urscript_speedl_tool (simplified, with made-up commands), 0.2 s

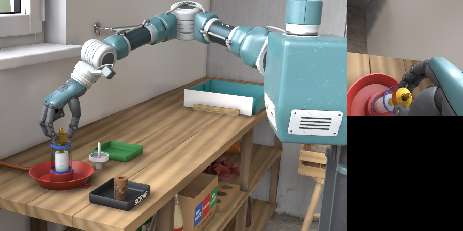R -267 372 1234, -1 100 0, -85 0 -53, 26, tips 15 27 124, 23 68 125, 6 68 125, -10 43 56, -22 42 51. Base. Camera 502, 1 25 97, 100 -4 0

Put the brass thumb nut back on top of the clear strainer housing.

speedl(in_tool([0.000, 0.000, 0.000, 0.01, -0.04, 1.26]), a=5)
rq_move(225)
set_thumb([0.000, 0.000, 0.000])
set_index([0.000, 0.000, 0.000])
set_middle([0.000, 0.000, 0.000])
set_ring([0.000, 0.000, 0.000])
set_little([0.000, 0.000, 0.000])
set_base([0.000, 0.000, 0.00])
